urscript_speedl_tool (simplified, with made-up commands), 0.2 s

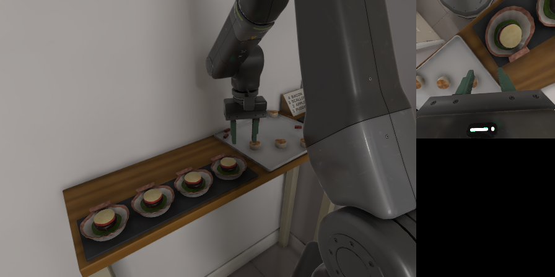R 84 373 645, 0 100 0, -100 0 -7, 48. Base. Camera 443, -3 49 87, 100 6 0

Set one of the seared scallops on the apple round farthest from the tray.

speedl(in_tool([-0.078, -0.074, 0.006, -0.01, 0.02, -0.61]), a=5)
rq_move(143)
set_base([0.000, 0.000, 0.00])
